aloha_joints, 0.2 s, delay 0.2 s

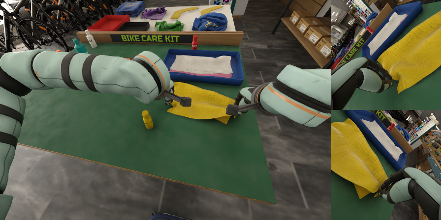R joints 123 68 -92 129 -143 90 -111, 532 -116 38, 0 0 -100, 100 -1 0, 0, tips 15 38 103, 18 53 104, 4 42 106. L joints 109 62 -74 126 93 -103 123, 540 96 38, 0 0 -100, -100 0 0, 0, tips 14 -40 103, 18 -52 105, 4 -40 104. Torso joints 81. Base. Camera 272 21 359, 58 20 -79, 21 -97 -9
[1.903, 1.086, -1.299, 2.191, 1.627, -1.803, 2.139, 0.00, 0.014, -0.040, 0.103, 0.018, -0.052, 0.105, 0.004, -0.040, 0.104, 2.142, 1.182, -1.598, 2.251, -2.492, 1.564, -1.944, 0.00, 0.015, 0.038, 0.103, 0.018, 0.053, 0.104, 0.004, 0.042, 0.106, 0.081, 0.000, 0.000, 0.000]

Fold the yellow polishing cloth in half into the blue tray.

[1.914, 1.061, -1.302, 2.168, 1.634, -1.810, 2.143, 0.16, 0.012, -0.027, 0.105, 0.018, -0.053, 0.105, 0.004, -0.051, 0.106, 2.142, 1.182, -1.599, 2.251, -2.492, 1.563, -1.944, 0.00, 0.015, 0.052, 0.097, 0.017, 0.044, 0.102, 0.004, 0.035, 0.102, 0.081, 0.000, 0.000, 0.000]
